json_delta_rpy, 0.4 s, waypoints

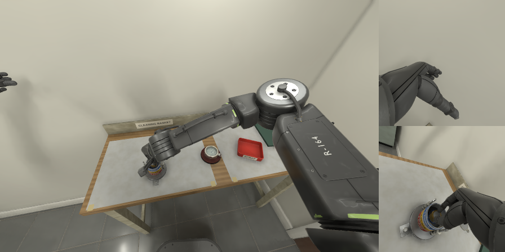R 403 135 73, 0 0 -100, 71 71 0, 4, tips 13 27 104, 14 50 105, 6 38 53, -8 36 48, -19 34 44. L 500 502 366, 79 -58 -22, -58 -81 3, 81, tips 13 10 103, 18 -89 104, 3 -90 105, -11 -90 102, -24 -88 86. Base. Camera 135 0 518, 72 -3 -69, -3 -100 0

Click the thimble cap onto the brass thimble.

{"right": {"position": {"x": 1.6, "y": 1.6, "z": 0.0}, "grip": 0.00, "thumb": {"thumb_x": 2.1, "thumb_y": 21.7, "thumb_z": -9.0}, "index": {"index_x": 2.7, "index_y": -20.9, "index_z": -10.1}, "middle": {"middle_x": -0.1, "middle_y": 0.2, "middle_z": 0.5}, "ring": {"ring_x": -0.1, "ring_y": 0.1, "ring_z": -0.1}, "little": {"little_x": 0.3, "little_y": 0.0, "little_z": 0.6}}, "left": {"position": {"x": 0.0, "y": 0.2, "z": -0.1}, "rotation": {"roll": 0.0, "pitch": 0.1, "yaw": 0.0}}}
